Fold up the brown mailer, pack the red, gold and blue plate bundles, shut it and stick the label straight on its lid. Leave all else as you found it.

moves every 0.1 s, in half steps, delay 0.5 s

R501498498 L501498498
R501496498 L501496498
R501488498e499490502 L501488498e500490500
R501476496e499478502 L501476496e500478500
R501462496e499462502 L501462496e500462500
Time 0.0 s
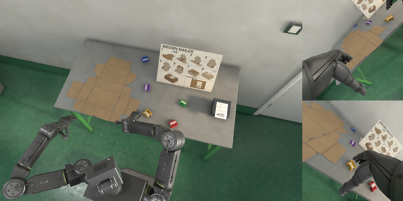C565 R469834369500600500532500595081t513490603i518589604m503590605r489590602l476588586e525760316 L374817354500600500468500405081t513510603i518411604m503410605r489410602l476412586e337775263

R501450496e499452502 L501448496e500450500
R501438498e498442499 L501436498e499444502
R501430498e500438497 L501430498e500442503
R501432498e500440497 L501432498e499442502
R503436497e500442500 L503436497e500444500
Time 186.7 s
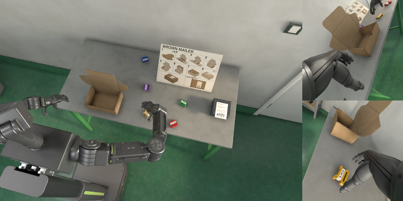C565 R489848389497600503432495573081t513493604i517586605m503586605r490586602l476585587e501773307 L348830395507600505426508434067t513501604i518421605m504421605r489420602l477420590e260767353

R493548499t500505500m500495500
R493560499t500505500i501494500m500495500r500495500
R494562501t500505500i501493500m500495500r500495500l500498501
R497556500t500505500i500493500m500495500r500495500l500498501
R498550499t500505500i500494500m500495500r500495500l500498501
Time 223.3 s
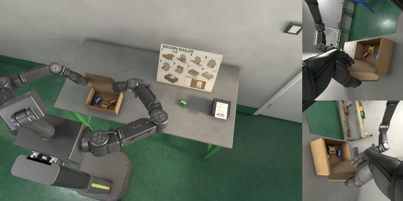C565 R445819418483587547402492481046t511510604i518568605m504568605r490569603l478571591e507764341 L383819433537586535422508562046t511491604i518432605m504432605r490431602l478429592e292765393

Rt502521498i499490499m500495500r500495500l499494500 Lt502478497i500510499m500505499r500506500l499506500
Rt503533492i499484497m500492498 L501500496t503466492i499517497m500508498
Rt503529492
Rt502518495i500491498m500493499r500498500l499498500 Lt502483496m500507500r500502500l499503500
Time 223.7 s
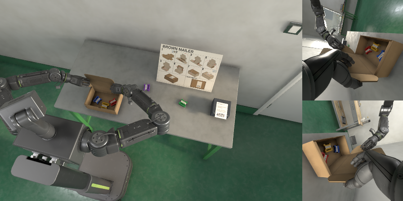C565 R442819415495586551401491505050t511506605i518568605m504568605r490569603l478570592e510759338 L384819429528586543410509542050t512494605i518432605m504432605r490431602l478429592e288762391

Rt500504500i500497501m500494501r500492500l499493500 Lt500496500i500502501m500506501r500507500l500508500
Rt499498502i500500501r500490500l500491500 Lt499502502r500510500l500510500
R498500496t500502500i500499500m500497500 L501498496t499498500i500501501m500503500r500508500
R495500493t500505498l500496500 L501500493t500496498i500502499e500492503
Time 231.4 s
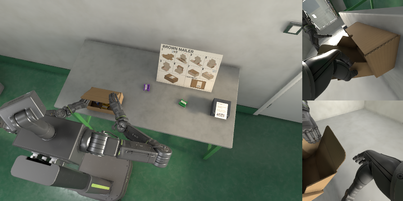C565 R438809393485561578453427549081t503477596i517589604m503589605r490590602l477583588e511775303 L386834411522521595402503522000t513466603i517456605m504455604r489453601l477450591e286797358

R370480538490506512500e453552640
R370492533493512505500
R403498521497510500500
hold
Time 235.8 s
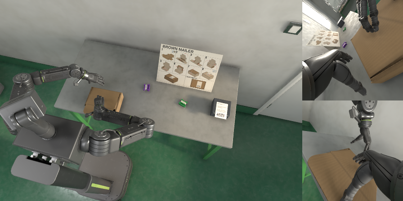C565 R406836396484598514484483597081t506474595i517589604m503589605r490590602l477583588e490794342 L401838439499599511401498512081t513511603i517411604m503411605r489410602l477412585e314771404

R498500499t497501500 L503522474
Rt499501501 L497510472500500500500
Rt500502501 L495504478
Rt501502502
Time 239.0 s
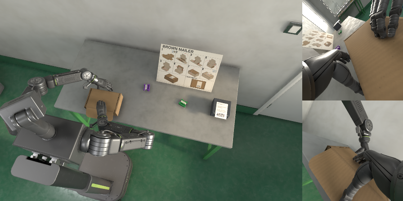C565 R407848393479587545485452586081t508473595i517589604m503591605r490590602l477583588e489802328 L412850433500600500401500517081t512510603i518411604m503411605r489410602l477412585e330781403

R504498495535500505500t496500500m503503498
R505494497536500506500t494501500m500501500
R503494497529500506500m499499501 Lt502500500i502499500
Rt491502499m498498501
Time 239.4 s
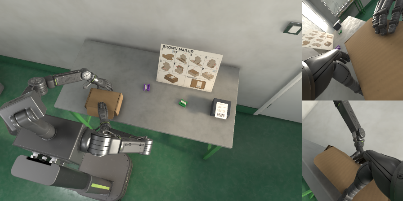C565 R408851393474570567488429570081t509475596i517589604m503589605r490590602l477583588e486807319 L412850433500600500401500516081t512510603i517411604m503411605r489410602l477412585e330781403

Rt491501498
Rt492500497 Li503500500
Rt496501499 Li503501500
Rt500501501 Li503502501
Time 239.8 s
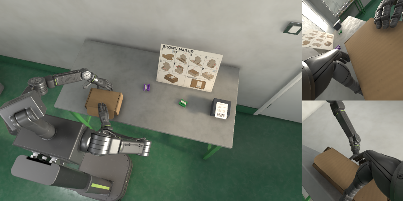C565 R408850392473558576490419558081t507476596i517589604m505592604r490590602l477583588e484808318 L412850433500600500401500516081t512510603i516411604m503411605r489410602l477412585e330781403

Rt498502501 Li503502501
R501490506497500497500t498502501 Lt501501499i503503501
R500478513485500496500t502502502 Lt501500499i503504501
R499462517475500495500t502503502 Li503504501
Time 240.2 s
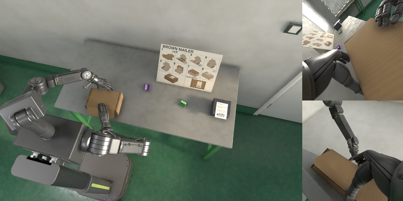C565 R408850392472555579491417554081t501476595i517589604m503590605r490590602l477583588e483809318 L412850433500600500401500516081t513510603i517411604m503411605r489410602l477412585e330781403

R499452520471498494500t502503502 Lt499500501
R496448520471498494500t502502501 Li503503501
R498448524471498494500t500503502e524476525
R498452527468498495500t499504502e521476538 Li502503501
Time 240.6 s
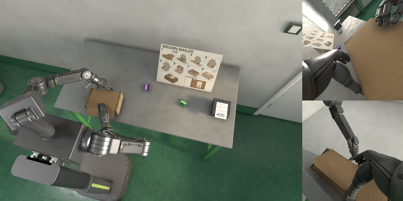C565 R408849392473557577490418557081t504476596i517589604m503590605r490590602l477583588e484808318 L412850433500600500401500516081t514510603i517414605m503411605r489410602l477412585e330781403

R499460533464500494500t497504502e518474551
R499470536458500494500t499503501 Li502503501
R500478538455498492500
R500486538452498492500
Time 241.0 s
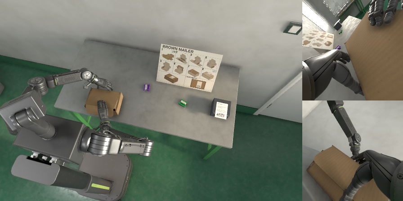C565 R409844395474568568488428568081t508476596i517589604m503590605r490590602l477583588e487806318 L412850433500600500401500516081t513511603i518416605m503411605r489410602l477412585e330781403

R501490540452498492500t495502500 Li501502500
R501494534459498493500t492502500i501497501m500499501 Li501501500
R499496523471498494500t492502500i501494503m500497502
Rt494501499m500496502
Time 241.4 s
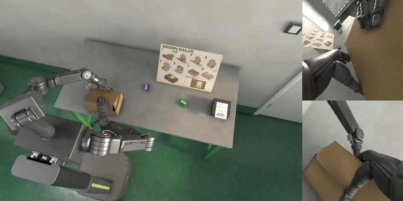C565 R409839400477583550486446583081t509478597i517590604m503590605r490590602l477583588e490801327 L412850433500600500401500516081t512510603i518418606m503411605r489410602l477412585e330781403

R499498504t499499500i501495502m500494502
Rt501499500i501494502m500494501
hold
Rt500496497i499501499m500502498
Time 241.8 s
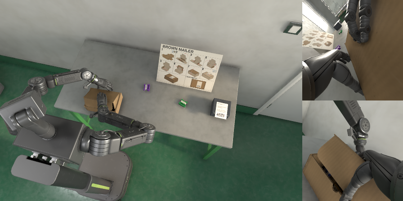C565 R409838404480592532484464592081t506477597i518592603m503591605r490590602l477583588e490797336 L412850433500600500401500516081t512510603i518419606m503411605r489410602l477412585e330781403

R498498499t506515507i499498501m500502499r500496500l500500501 Li501500500
Rt505521508i499496501m500501499r500493500
R498494499t505521509m500499500
R498494499t501514505i500493502m500498500r500496500l500499501 Li500501500
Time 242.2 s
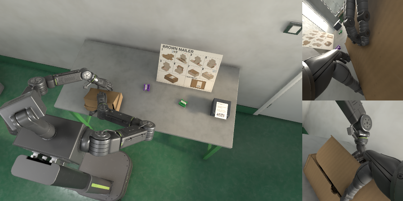C565 R409838405481594528484469594081t507478598i519587605m503587606r490590602l477583588e490796339 L412850433500600500401500516081t512510603i518419606m503411605r489410602l477412585e330781403

R497492497t499509503i500492502m500497500r500497500l500498501
R497492497t497507502
R497492497500498500500r500498500
R497492497t497507501i501494501
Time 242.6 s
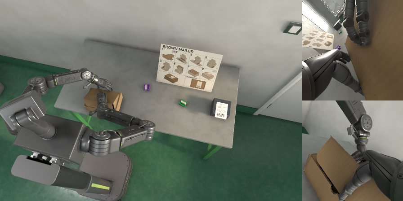C565 R409838405481594528483469594081t511486601i518587605m503589605r490585602l477584588e490796339 L412850433500600500401500516081t512510603i518418606m503411605r489410602l477412585e330781403

R497492497t498508502i501494501m500498501r500498500l500499500 Li501501501
R498492496m500498500r500498500l500498501
R498492496t499508502i500495500m500498500r500498500
R500492497 Lt501500500i501502500
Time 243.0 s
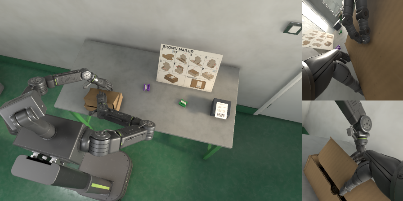C565 R409836405481594527483469594081t511491604i518583606m503586605r490581602l477582589e490795340 L412850433500600500401500516081t512510603i517419606m503411605r489410602l477412585e330781403

R498494499498498499500 Li501501500
R498502499m500499500r500499500 Li501500500
R498510499 Lt500501500i502498500
R498516496t499507501
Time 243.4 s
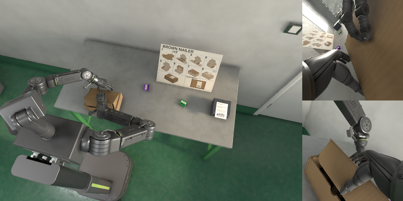C565 R408835405481594527483469594077t511493604i519580606m503584606r490580602l477580590e490795340 L412850433500600500401500516081t512510603i517418606m503411605r489410602l477412585e330781403

R498520496l500499500e497502500 Li502499499
R498522493502500501500 Li501499499
R498520493504500501500i500496501m500499500r500499500 Li501498499
R498516493 Lt501500500
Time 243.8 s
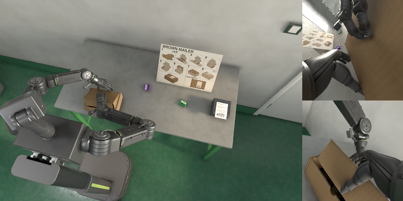C565 R408835405481594527482470594075t511494604i518579606m503583605r490578602l477579590e490795340 L412850433500600500401500516081t513510603i517419606m503411605r489410602l477412585e330781403

Li501498500
hold
hold
Li501500500
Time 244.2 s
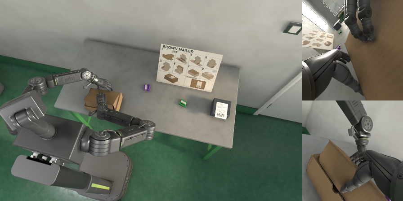C565 R408838404480594528482469593073t511495605i518579606m503582605r490578602l477578590e490796339 L412850433500600500401500516081t512511603i517419606m503411605r489410602l477412585e330781403

hold
hold
hold
hold
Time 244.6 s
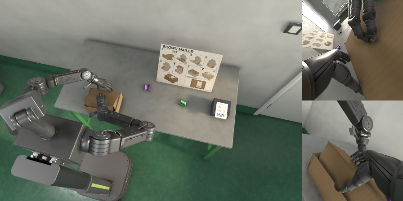C565 R408839403480594529483467593072t511495605i518579606m503582605r490577602l477578590e490796338 L412850433500600500401500516081t513511603i517418606m503411605r489410602l477412585e330781403

hold
hold
Li502500500
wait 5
Lt500500499
hold
Lt500499500i501500500
Lt501500501
hold
Lt499500500
Lt499500500
hold
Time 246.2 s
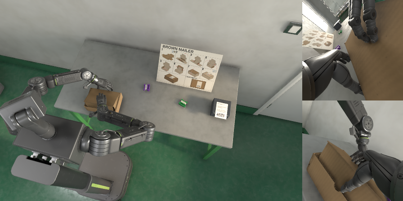C565 R408839403480594529483467593072t511496605i518579606m503582605r490577602l477578590e490796338 L412850433500600500401500516081t513510602i518419606m503411605r489410602l477412585e330781403

hold
Li501500500
hold
hold
Li501500500
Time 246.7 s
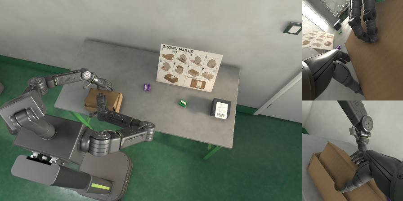C565 R408839403480594529483467593072t511496605i518579606m503582605r490577602l477578590e490796338 L412850433500600500401500516081t512511603i517419606m503411605r489410602l477412585e330781403

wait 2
R501500493496500499500t499504501i500497500l500499501 Li501500500
R500500487491500498500t500501500i500499500l500500501
R500500484487500497500t500499500i500501500m500501500r500501500l500501500
R498502483481500495500m500502500r500502500 Li501501500
R497502485478500495500t500497500i500500501m500502500r500503500l500503499
R499504486475500495500t500497499i500500501m500502500r500503500l500503499
R497508487477500497500t500496499i500503500m500506500r500506500l500505497 Li500495500
R498510490483498496500t501497499i500504499m500506500r500509500l500507497 Li500493499
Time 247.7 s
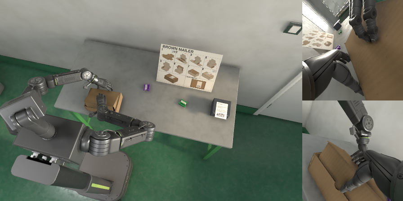C565 R408839402481595526483471594074t512496605i518582606m503582605r490578602l477578591e490796338 L412850433500600500401500516081t512511603i518419606m503411605r489410602l477412585e330781403

R498512493487498497500i499504498m500505500r500508500l499507496 Li500492498
R498516493490500497500i499504499
R499516494i499503499
R498518496t500499500i500504499 Li500497499
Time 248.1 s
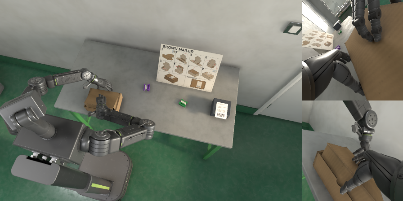C565 R408840400483597515482482597081t511492604i518586605m503587605r490582602l477581589e490795341 L412850433500600500401500516081t512511603i518419606m503411605r489410602l477412585e330781403

R500516497i500501500m500499501l500499501
R500516497i500499501m500498501
R498514499m500497501l500500501
hold
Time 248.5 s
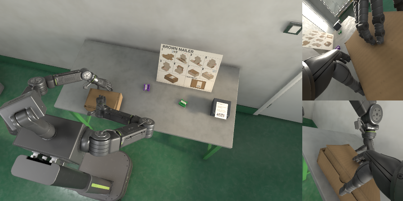C565 R408842399485598509482489598081t512490603i517589604m503592605r490590602l477588585e489794342 L412850433500600500401500517081t512511603i518414605m503411605r489410602l477412585e330781403

R498508499m500496501
R498506499
hold
Rm500495500
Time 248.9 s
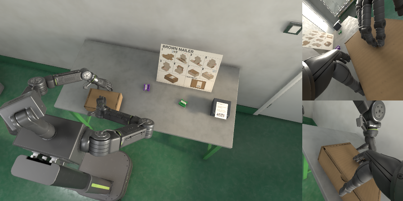C565 R408844398485598508482489598081t512489603i517589604m504592605r490590602l477587586e489795342 L412850433500600500401500516081t512511603i518412605m503411605r489410602l477412585e330781403

hold
Rm500494501
hold
hold
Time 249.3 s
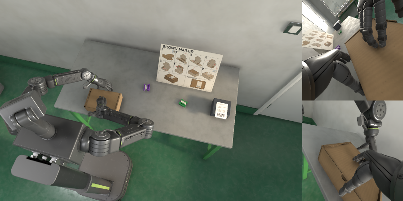C565 R408844398485598509482489598081t512489603i517588605m504592605r490590602l477586587e488795342 L412850433500600500401500517081t512511603i518412605m503411605r489410602l477412585e330781403

R504474495m500494502e511482512 L494458508e488474511
R509446495m500493502 L483422514500498500500e470456517
R525434489498496499500m500497501 L462408508500488497500e439446515
R544440481500494497500m500502499 L441418490498478496500
R564458472501492493500m500504499 L416440467499464494500
R579470467501492493500 L398458450498456493500
R589480464502490491500 L387468439496450492500
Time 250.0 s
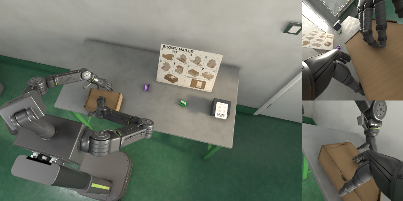C565 R408843398485598508482489598081t512489603i517588605m504588606r490590602l477586587e490794343 L411848433500600500401500516081t512511603i518412605m503411605r489410602l477412585e328778404

R593482465502490491500 L384472433496448492500
R594484464502490491500 L384474430496446492500
R596484465502490491500 L385478429498444493500
R596486462500490490500 L388480426499444494500
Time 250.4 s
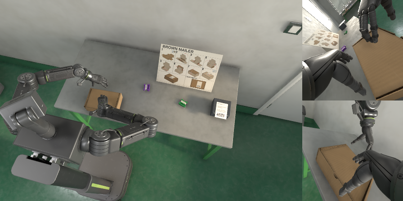C565 R414835396486599508479489597081t512489603i517588605m504588605r490590602l477587587e495789341 L404836433502600500400502507081t512511603i518412605m503411605r489410602l477412585e317772404

R596486462500490490500 L392482424501442496500
R596486462499490492500 L397488423503442497500
R592486464501490493500 L409492428503444500500
R567488475 L437494448504460501500
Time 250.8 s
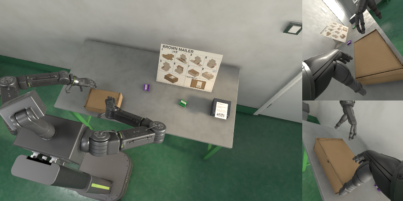C565 R430832390491599508473489596081t512489603i517588605m503589605r490590602l477587586e508777327 L384831422506600501403506475081t512511603i518412605m503411605r489410602l477412585e289766391

hold
L486498489502490501500
hold
R501500498
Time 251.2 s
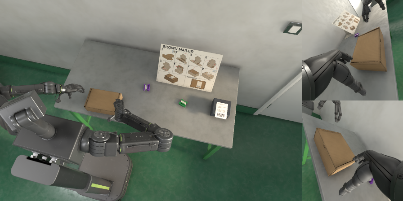C565 R444830386495600508468491594081t512489603i517588605m504589605r490590602l477587586e513768317 L368829412508600503414509449081t512511603i518412605m503411605r489410602l477412585e277764378

hold
hold
B500497500
B500493500
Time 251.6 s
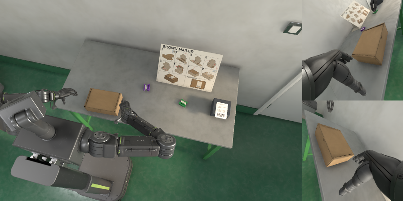C565 R452828383496600509465491593081t512489603i517588605m503589605r490590602l477587586e515762310 L360828406507600506424509435081t512511603i518412605m503411605r489410602l477412585e271761370

B499487500
B498482500
B497477500
B497472500
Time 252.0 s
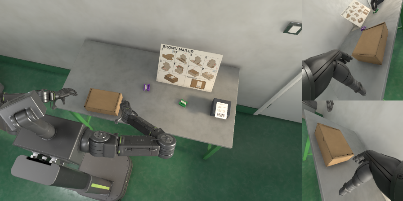C565 R453828383496600508465491593081t512489603i517588605m503589605r490590602l477587586e515761309 L360828405507600506425509435081t512511603i518412605m503411605r489410602l477412585e271761370

B496467500
B496462500
B496458499
B495454499
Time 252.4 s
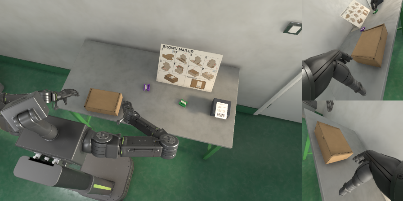C565 R457828381497600508465491593081t512489603i517588605m503589605r490590602l477587586e520761308 L364829404507600506425509435081t512511603i518412605m503411605r489410602l477412585e276761368

B494450500
L503498497 B494446500
B494443500
B494440499
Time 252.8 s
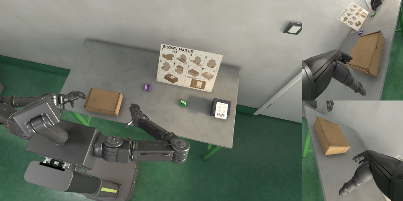C565 R472828375497600508465491593081t512489603i517588605m503589605r490590602l477587586e537761301 L380829398507600506425509435081t512511603i518412605m503411605r489410602l477412585e293761362

B493437499
B493434500
B493433500
B493431500
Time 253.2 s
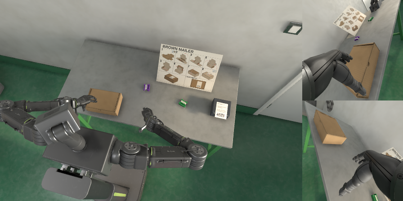C565 R490828369497600508465491593081t512489603i517588605m503589605r490590602l477587586e553761295 L398828391507600506425509435081t512511603i518412605m503411605r489410602l477412585e309761356

B492430499
B492429500
B492428500
R500498497 B492428500
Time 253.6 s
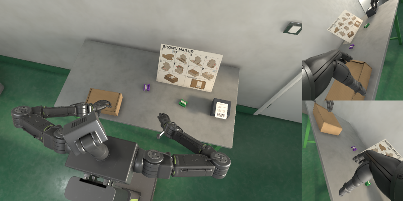C565 R520828358496600508465491593081t512489603i517588605m503589605r490590602l477587586e586761283 L428828381507600506425509435081t512511603i518412605m503411605r489410602l477412585e342761344

B492429499
B493430499
B493430500
B493432500
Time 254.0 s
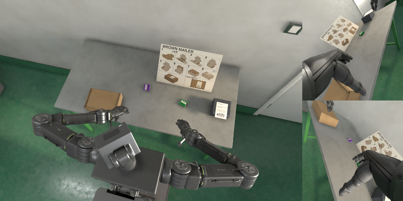C565 R545828348496600508465491593081t512489603i517588605m503589605r490590602l477587586e607761275 L453828371507600506424509435081t512511603i518412605m503411605r489410602l477412585e364761336

B493434499
B493436499
B493438500
B493442500
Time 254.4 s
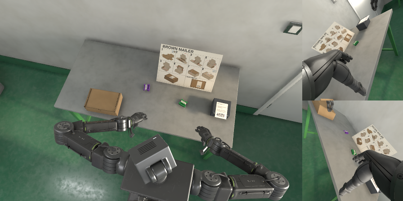C565 R578828336496600508465491593081t512489603i517588605m503589605r490590602l477587586e644761261 L486828359506600506424509435081t512511603i518412605m503411605r489410602l477412585e400761323

B494445500
B495448500
B495452500
B495457499
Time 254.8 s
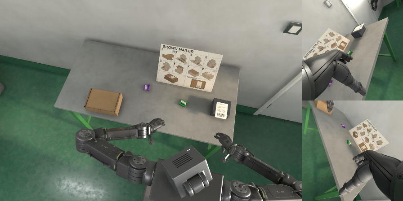C565 R605828325496600508465491593081t512489603i517588605m503589605r490590602l477587586e670761251 L513828349506600506424509435081t512511603i518412605m503411605r489410602l477412585e427761313

B496461499
B496465500
B497470500
B497475500
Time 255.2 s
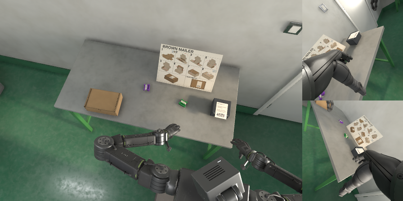C565 R628828317496600508465491593081t512489603i517588605m503589605r490590602l477587586e692761243 L535828341506600506424509435081t512511603i518412605m503411605r489410602l477412585e448761305

B498480500
B498485500
B499490500
hold
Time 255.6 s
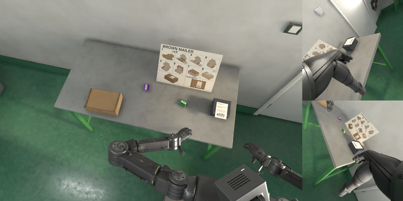C565 R643828311496600508465491593081t512489603i517588605m503589605r490590602l477587586e706761237 L551828335506600506424509435081t512511603i518412605m503411605r489410602l477412585e463761300

hold
hold
hold
hold
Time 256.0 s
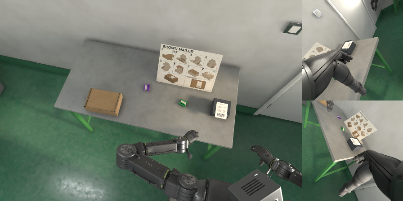C565 R650828308496600508465491593081t512489603i517588605m503589605r490590602l477587586e712761235 L558828332506600506424509435081t512511603i518412605m503411605r489410602l477412585e468761297

hold
Ll500501501
Lr500504501
Li501499500m501500500r500526499l500511505
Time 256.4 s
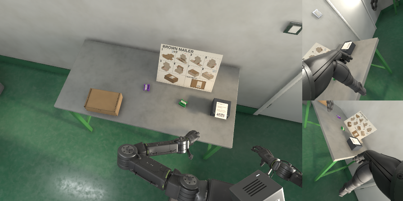C565 R651828308496600508465491593081t512489603i517588605m503589605r490590602l477587586e713761234 L559829332507600506424509435081t512511603i518412605m503411605r489410602l477412585e469761297

Li502499500r501551481l504539502
Lm502500500r502550458l506554482
Lr504528458l505543462
Lr502506474l504519463
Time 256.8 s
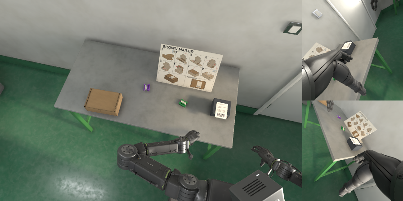C565 R651828308496600508465491593081t512489603i517588605m503589605r490590602l477587586e713761234 L559828332507600506424509435081t512511603i518412605m503411605r489410602l477412585e469761297

Lr500500490l501502480
Lr500501495l501499493
L515498504504496498500t500496501i500504501m500504500l501499497
L550494521514488496500t500490501i500510501m500510500
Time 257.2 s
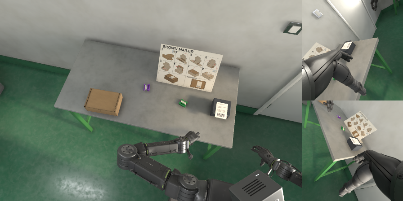C565 R651828308496600508465491593081t512489603i517588605m503589605r490590602l477587586e713761234 L559828332507600506424509435081t512511603i520411604m504411605r490460585l478449589e469761297

L587488535524478493500t500489501i500512500m500512500
L612484546530470491500t500487500i500508499m500512500
L623482552533466488500t500488500i500508499m500512500
L627482553537466486500t500488500i500511500m500512500
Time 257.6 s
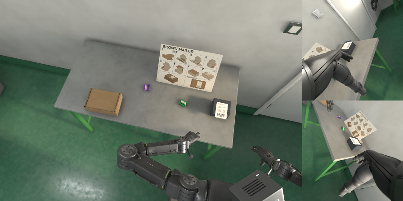C565 R651828308496600508465491593081t512489603i517588605m503589605r490590602l477587586e713761234 L559828332507600506424509435081t512511603i520412605m505411605r492466557l482468551e470762297

L626486554538466485500t500497500i500502500m500501500e631606548
L623496555542464480500t501492500i500504500m500503500r500500499l500500499e635600534
L615508555545466477500t500497500i500503500m500504500r500499500l500501500
L603524554547468474500t500496500i500505500m500505500l500500501e621596485
